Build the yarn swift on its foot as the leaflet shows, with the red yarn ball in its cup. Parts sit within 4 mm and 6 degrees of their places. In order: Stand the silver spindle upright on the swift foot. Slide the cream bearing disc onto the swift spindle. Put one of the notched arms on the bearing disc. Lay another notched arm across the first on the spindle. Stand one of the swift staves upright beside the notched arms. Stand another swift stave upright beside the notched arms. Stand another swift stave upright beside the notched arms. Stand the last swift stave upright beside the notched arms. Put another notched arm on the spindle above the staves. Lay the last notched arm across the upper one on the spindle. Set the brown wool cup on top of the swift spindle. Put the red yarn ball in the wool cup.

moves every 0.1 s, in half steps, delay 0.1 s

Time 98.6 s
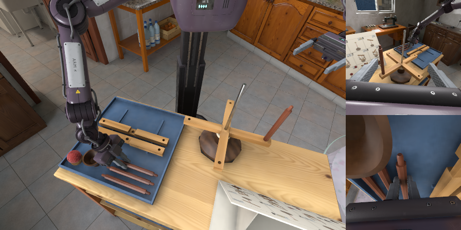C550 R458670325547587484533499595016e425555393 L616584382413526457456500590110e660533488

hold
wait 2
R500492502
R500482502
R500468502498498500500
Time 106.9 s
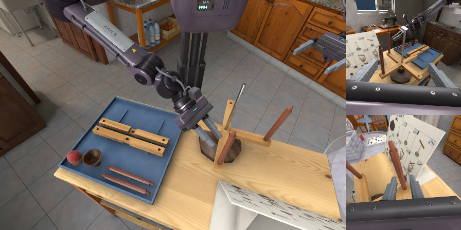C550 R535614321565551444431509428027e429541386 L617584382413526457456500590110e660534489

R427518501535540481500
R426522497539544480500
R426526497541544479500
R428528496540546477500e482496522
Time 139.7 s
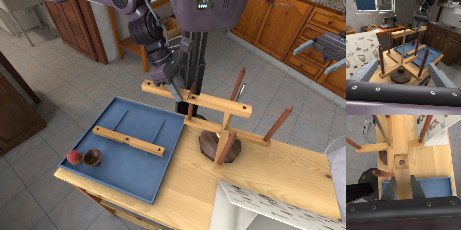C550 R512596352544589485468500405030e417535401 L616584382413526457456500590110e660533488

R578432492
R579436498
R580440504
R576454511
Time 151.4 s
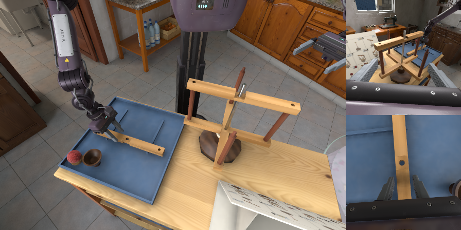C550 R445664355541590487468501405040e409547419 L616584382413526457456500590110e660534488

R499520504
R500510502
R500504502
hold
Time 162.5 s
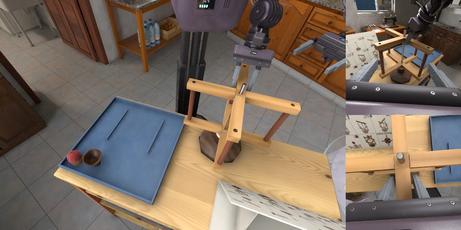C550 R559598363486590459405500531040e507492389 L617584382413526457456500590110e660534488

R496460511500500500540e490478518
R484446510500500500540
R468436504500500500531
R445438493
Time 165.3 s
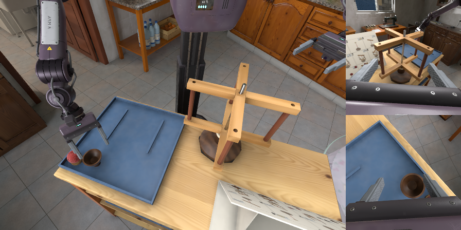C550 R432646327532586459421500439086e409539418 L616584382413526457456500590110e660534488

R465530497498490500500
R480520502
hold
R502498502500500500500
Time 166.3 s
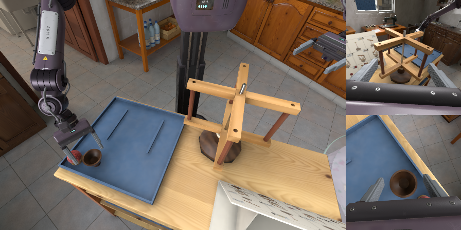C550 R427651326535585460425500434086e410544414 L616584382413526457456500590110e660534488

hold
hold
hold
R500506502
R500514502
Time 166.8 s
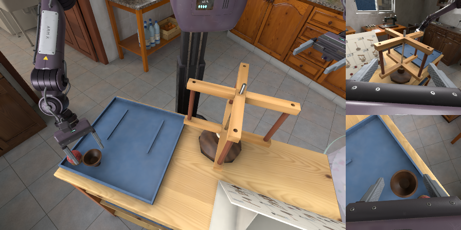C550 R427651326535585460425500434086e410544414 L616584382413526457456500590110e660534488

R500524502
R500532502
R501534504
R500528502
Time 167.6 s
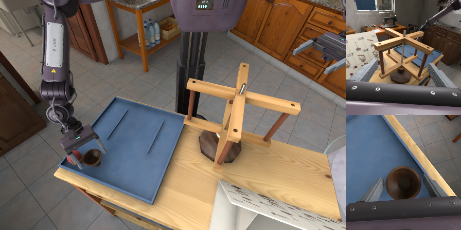C550 R427661326535585461425500434086e413548409 L616584382413526457456500590110e660534488

hold
hold
R500498500500500500460
R500498502500500500460
R500498502500500500460
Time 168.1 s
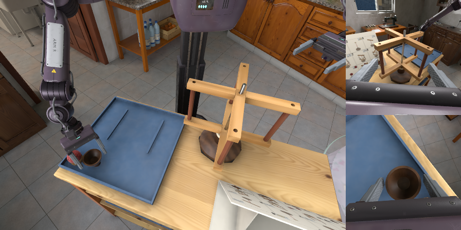C550 R427661326535585460425500434086e413548409 L616584382413526457456500590110e660534488

hold
R500498502500500500460
R500498502500500500490
R500498502500500500490
R500498502500500500490
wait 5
R500490502
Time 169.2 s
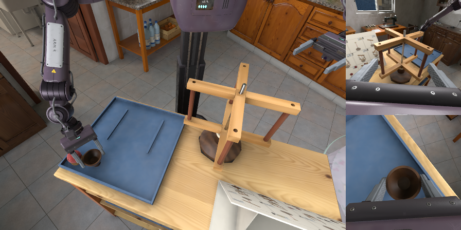C550 R427661326535585461425500434071e413548409 L616584382413526457456500590110e660534488

R502480502
R505466503
R511452504
R526438507500498500500
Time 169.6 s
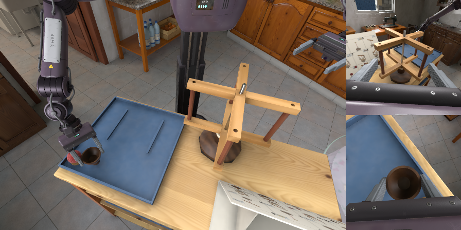C550 R428656326534585461425500434071e412547411 L616584382413526457456500590110e660534488

R543428510500496500500
R564424515500494500500
R583422518500494500500
R594422519500492500500
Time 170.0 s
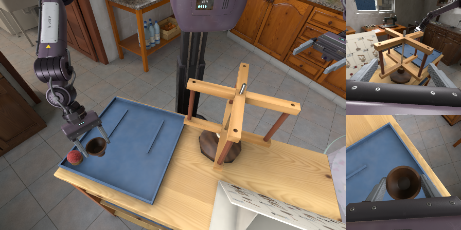C550 R439640328535585461427500432071e408543420 L616584382413526457456500590110e660534488

R598424521500492498500
R598424521500492498500
R600424520502492500500
R601424522502492500500
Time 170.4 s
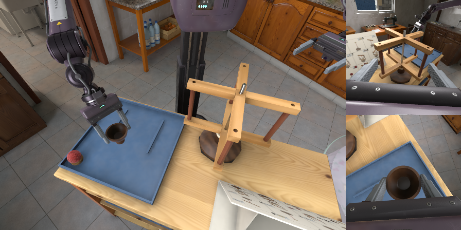C550 R461623333538585463431500428071e407541425 L616584382413526457456500590110e660534488

R602424522500492500500
R602426522500492500500
R602428522500492500500e517478454
R602428522500492500500e523470442
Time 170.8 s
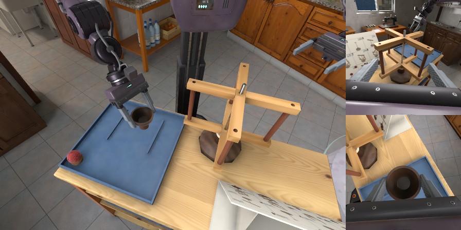C550 R484607337540585466435500424071e408539419 L616584382413526457456500590110e660534488

R601428522500494500500e526470437
R603430524502494500500e535468430
R605430523502492498500e544458428
R605432523500492498500e554454428
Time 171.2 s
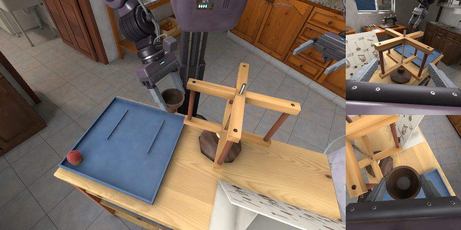C550 R507591342541585468439500421071e414533406 L616584382413526457456500590110e660534488

R605434523500492500500e561452428
R607438525500492500500e571448430
R607442523500492500500e579448437
R607448523500492500500
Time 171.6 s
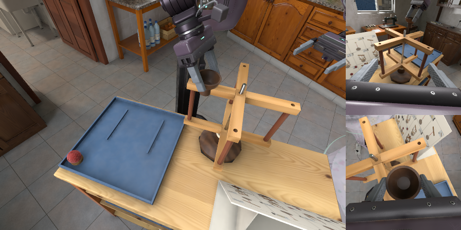C550 R531577347543585471444500417071e428521390 L617584382413526457456500590110e660534488

R605456523500494498500
R588474521500494498500
R567492517
R541506512500496498500
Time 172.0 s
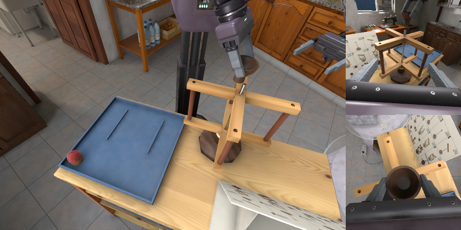C550 R553570351544586473448500415071e447513379 L617584382413525457456500590110e660534488

R520514506
R505514503
R498508502
R496504503
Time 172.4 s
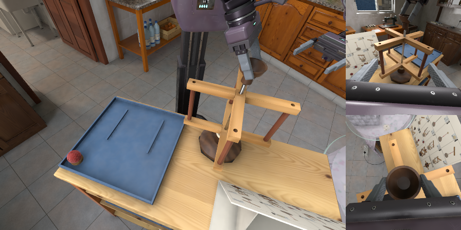C550 R558572352545585474449500414071e452513376 L617584382413526457456500590110e660534488

hold
hold
hold
hold
hold
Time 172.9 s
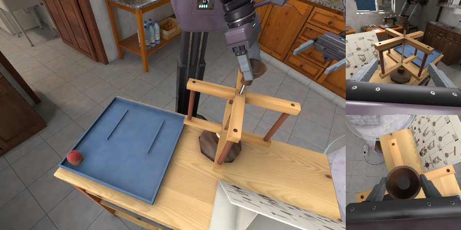C550 R558573352545585474449500414071e452513376 L617584382413526457456500590110e660534488

R495498503
R494498501
hold
hold
hold
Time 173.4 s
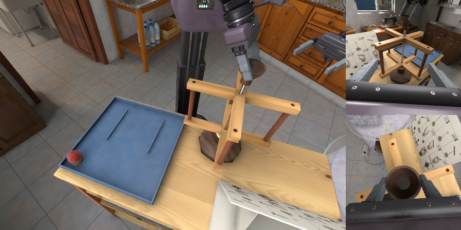C550 R557573352545585474449500414071e452513376 L617584382413526457456500590110e660534488

R496500503
hold
R496504503
R497508505
R496508503
R496508503
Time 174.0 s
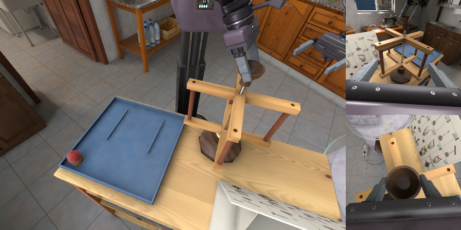C550 R557575352545585474449500414071e452514376 L617584382413526457456500590110e660534488

R498510502e504498499
R498510502
R498508502
R496510503
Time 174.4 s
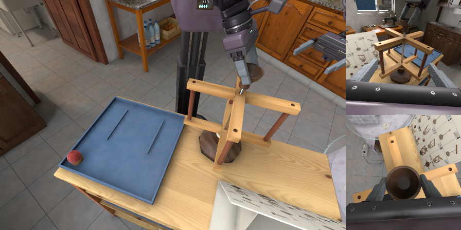C550 R557577352545585474449500414071e452514376 L617584382413526457456500590110e660534488

R496508503
R496508501
R496510503
R496510503
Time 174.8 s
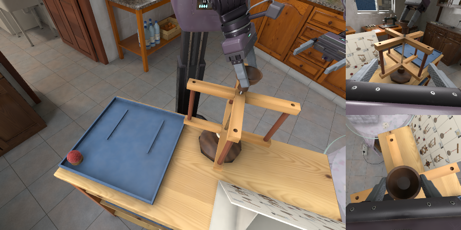C550 R557579352545585474449500414071e452515376 L617584382413526457456500590110e660534488

R496506503
R498504502
hold
hold
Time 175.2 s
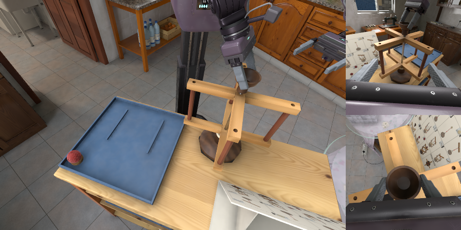C550 R557581352545585474449500414071e452516375 L617584382413526457456500590110e660534488

hold
R496498503500500500515
hold
hold
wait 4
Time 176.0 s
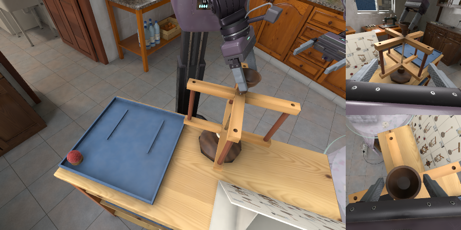C550 R557581352545585474449500414086e452516375 L617584382413526457456500590110e660534488

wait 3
R496494503
R493484504
R487472505
R476464505
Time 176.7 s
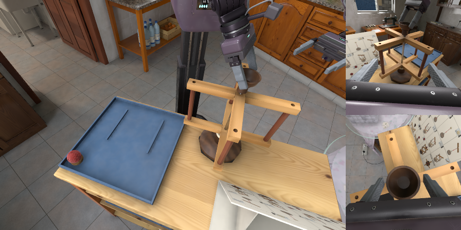C550 R557579352545585474449500414086e451516376 L617584382413526457456500590110e660534488

R458460503500502500500
R436460497500504500500
R412474491500504500500
R393492487500506500500
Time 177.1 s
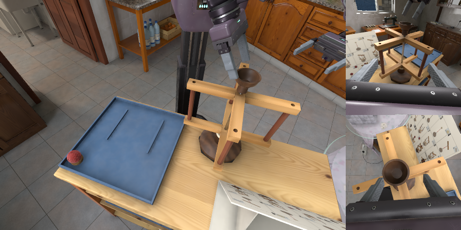C550 R546570352545585472447500415086e443514381 L617584382413525457456500590110e660534488

R382510483500506500500e415532562
R382526483500506500500e418536570
R382536483500506500500
R384544483500506500500
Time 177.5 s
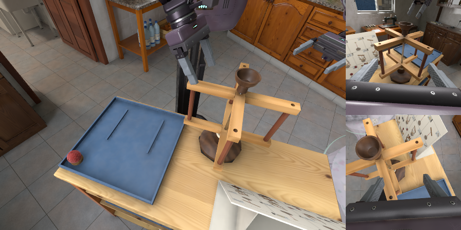C550 R520574348544585470443500418086e424521395 L616584382413526457456500590110e660534488

R385550485500508500500
R387554485498508500500
R389558484498506500500
R391560486500506502500
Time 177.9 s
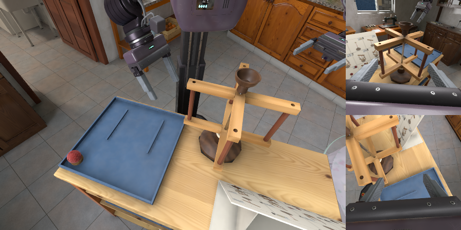C550 R495585343542585467439500421086e411533413 L617584382413526457456500590110e660534488

R390562484500508500500
R392564483500508500500
R393566485500506500500
R395566487500506500500
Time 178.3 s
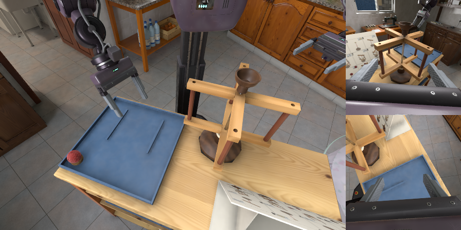C550 R468602339541585466435500424086e406540429 L616584382413526457456500590110e660534488

R395568487498508500500
R397570484498508500500
R399570486500508500500
R397570486500508500500
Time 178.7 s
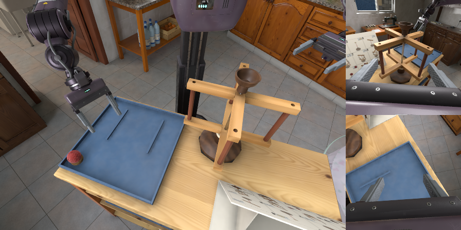C550 R448616336539584463431500427086e406541433 L616584382413526457456500590110e660534488

R397572486498506500500
R401572486498506502500
R403570485500508500500
R405568487500508500500
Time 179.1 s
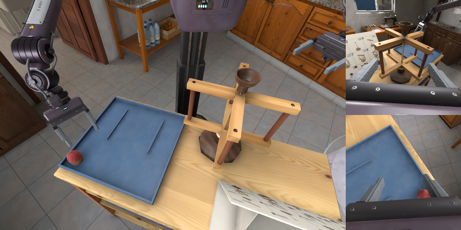C550 R425632332537584462428500431086e406541429 L616584382413526457456500590110e660534488

R416560489498506502500
R433548491498504500500e511508455
R456532495498504500500
R474516495
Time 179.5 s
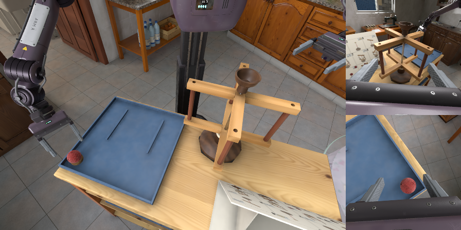C550 R407645329536584460425500433086e409543419 L616584382413526457456500590110e660534488

R490510502
hold
R500498502
hold
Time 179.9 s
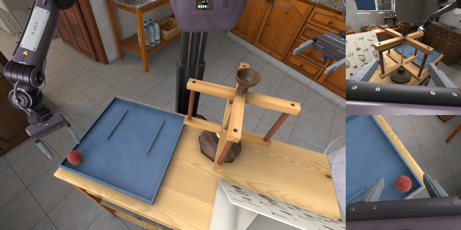C550 R405647329535584459425500434086e410544416 L616584382413526457456500590110e660534488

R502498502500500500480
R502500502
R500504502
R501510504
R503514504
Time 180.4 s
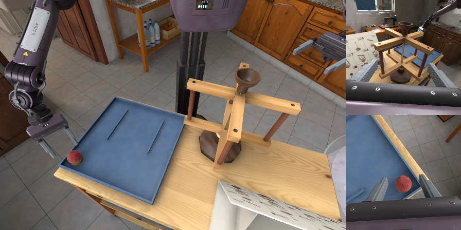C550 R405648329535584459425500434066e410544416 L616584382413526457456500590110e660534488

R502520502
R500524502
R501528504
R500532502
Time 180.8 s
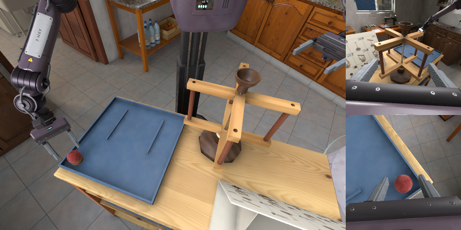C550 R405653329536584459425500434066e411546413 L616584382413526457456500590110e660534488

R500532502
R500530502
R501526504
R503520504
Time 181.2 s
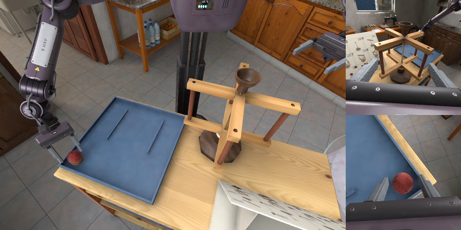C550 R405661329536584460425500434066e413550410 L616584382413526457456500590110e660534488

R500510502
R502506502
R500502502
hold
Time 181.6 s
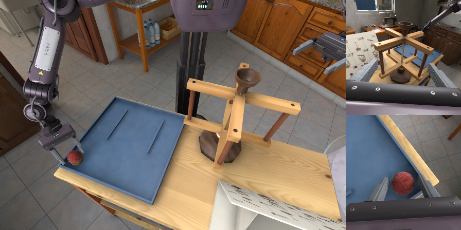C550 R406664329536584459425500434066e414552408 L616584382413526457456500590110e660534488

hold
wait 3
R504496501
hold
hold
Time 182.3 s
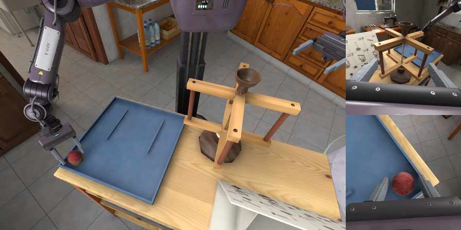C550 R406663329535584459425500434066e414552408 L616584382413526457456500590110e660534488

hold
R501498504500500500460
R501498504500500500460
R502498502500500500460
hold
R500498502500500500460
R500498502500500500490
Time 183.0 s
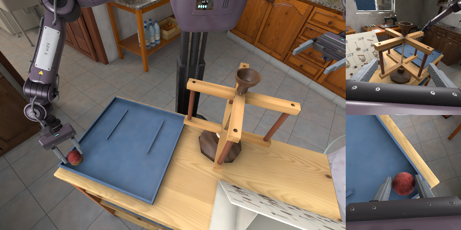C550 R406663329535584459425500434051e414552409 L616584382413526457456500590110e660534488

R500500502500500500490
R500498502500500500490
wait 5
R500492502
R502482502
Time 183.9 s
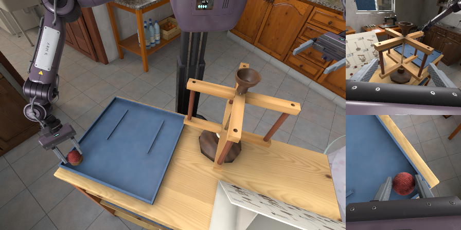C550 R406663329536584460425500434050e414552408 L616584382413526457456500590110e660534488

R505468503
R511454502
R525440503
R542430504500498500500
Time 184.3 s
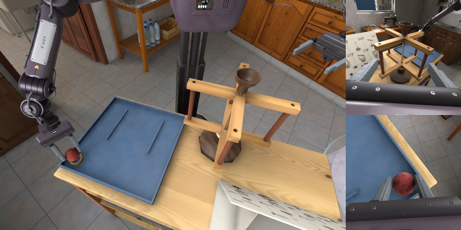C550 R407657329535584459425500434050e412548412 L616584382413526457456500590110e660534488

R564424503500494500500
R582424503
R593424503502494500500
R597424505502492500500
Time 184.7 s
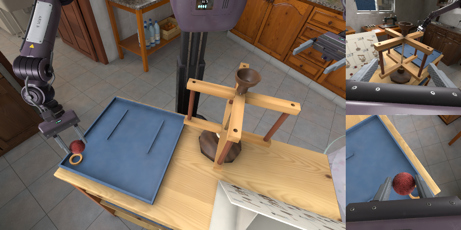C550 R420641329536584460426499432050e408542422 L616584382413526457456500590110e660534488

R601426504500492498500
R603426505500494498500
R601426506500494500500
R602428508500494500500
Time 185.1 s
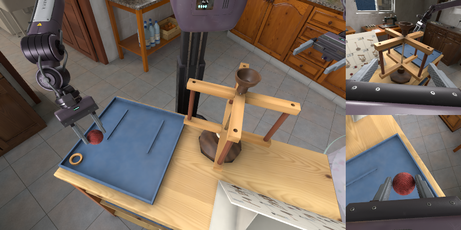C550 R445622330538584462430500428050e406541428 L616584382413526457456500590110e660534488

R602428508502492500500
R602428508502492500500
R602430510500494498500
R604432511500494498500
